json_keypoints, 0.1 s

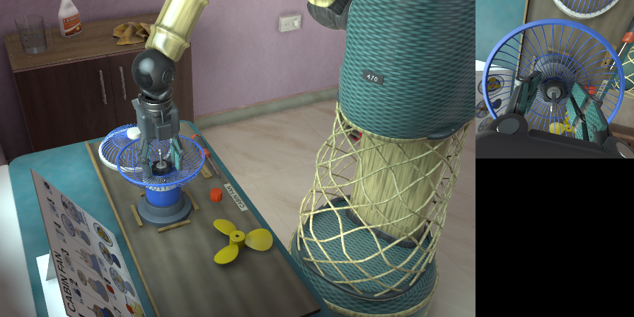R 777 -198 150, -1 -1 -100, -91 41 0, 58. Camera 1384 551 864, -61 -53 -59, -66 75 2
{"arm": {"points": [777.4, -196.4, 269.5, 812.3, -213.5, 149.5, 741.2, -181.6, 149.5]}}

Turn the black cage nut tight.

{"arm": {"points": [777.6, -196.2, 269.7, 815.7, -197.9, 149.4, 737.8, -196.0, 149.9]}}
